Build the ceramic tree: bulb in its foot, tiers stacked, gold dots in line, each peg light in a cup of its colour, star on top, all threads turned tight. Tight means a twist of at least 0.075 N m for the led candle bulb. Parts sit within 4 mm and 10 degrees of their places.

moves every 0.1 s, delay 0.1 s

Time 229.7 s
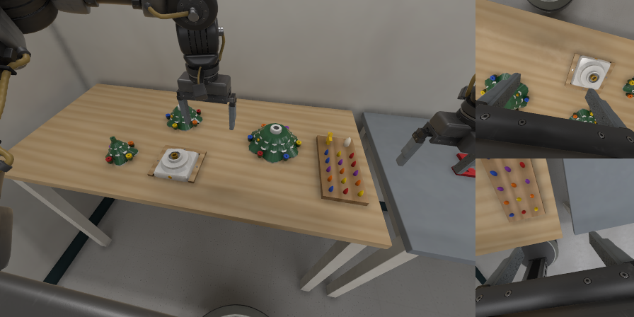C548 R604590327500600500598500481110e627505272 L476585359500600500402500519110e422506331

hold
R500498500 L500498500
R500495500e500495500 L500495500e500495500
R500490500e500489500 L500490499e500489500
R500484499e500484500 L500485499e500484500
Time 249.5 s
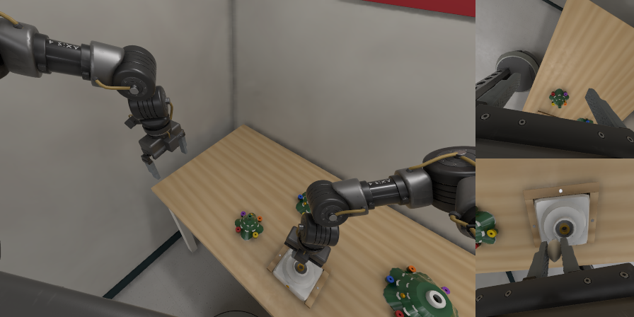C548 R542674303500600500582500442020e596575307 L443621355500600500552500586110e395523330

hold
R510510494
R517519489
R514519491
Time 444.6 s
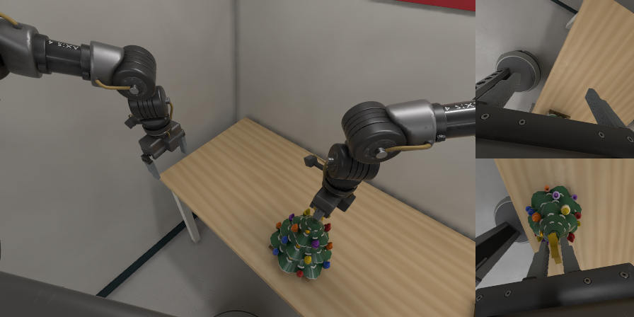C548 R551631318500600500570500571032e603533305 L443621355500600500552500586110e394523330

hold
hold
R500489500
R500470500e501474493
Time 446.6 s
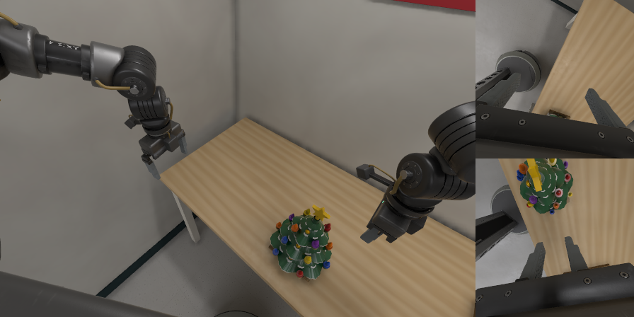C548 R572618300500600501570499571034e625525286 L443621355500600500552500586110e394524330

hold
hold
hold
hold
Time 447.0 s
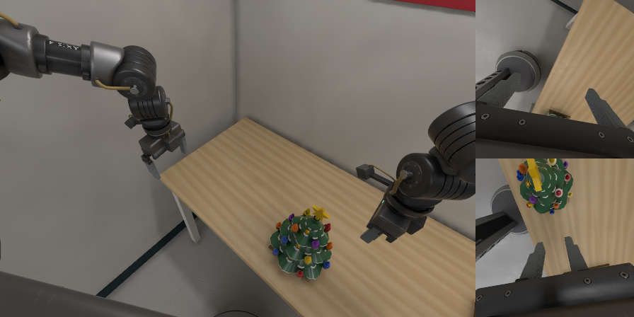C548 R572618300500600501570499571034e625525286 L443621355500600500552500586110e394524330

hold
hold
hold
hold
hold
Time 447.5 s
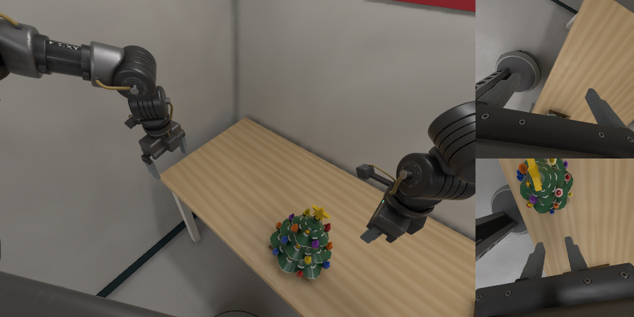C548 R572618300500600501570499571034e625525286 L443621355500600500552500586110e394524330

done
